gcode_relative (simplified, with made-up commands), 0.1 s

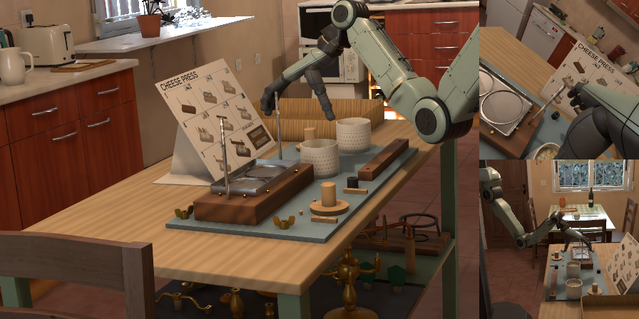R 632 -300 177, 0 1 -100, 99 -11 0, 115, tips 20 -13 147, 28 156 126, 5 155 143, -19 154 134. Base. Camera 87 1520 574, 36 -90 -25, -93 -35 -8

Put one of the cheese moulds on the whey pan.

G91 G1 X-14.3 Y-9.3 Z-11.2
